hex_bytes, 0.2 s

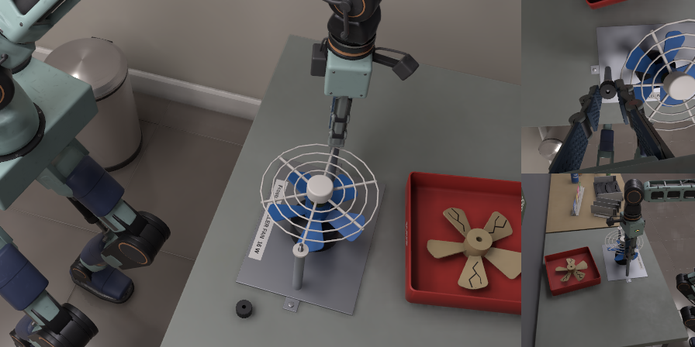R 125 868 704, -1 100 0, -9 0 -100, 25. Base. Camera 1018, 0 82 58, 100 0 0

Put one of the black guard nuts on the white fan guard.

8008007F37F87FD54FBEE800800800
